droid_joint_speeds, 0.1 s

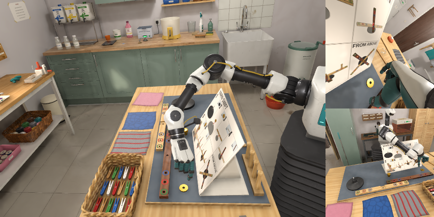R joints -31 116 82 -12 44 78, 504 -430 97, 15 -8 -99, 52 85 1, 50, tips 15 1 124, 15 89 124, 6 44 75, -10 40 66, -22 39 60. Torso joints 277. Base. Camera 1011 -69 770, -65 -56 -51, -60 79 -10

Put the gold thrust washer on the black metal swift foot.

[-0.57, 0.38, -0.26, 0.76, 0.07, -0.04, 0.64, 0.005, 0.043, -0.069, 0.005, -0.026, -0.035, 0.000, 0.000, 0.000, 0.000, 0.000, 0.000, 0.000, 0.000, 0.000, 0.000, 0.000, 0.000, 0.00]
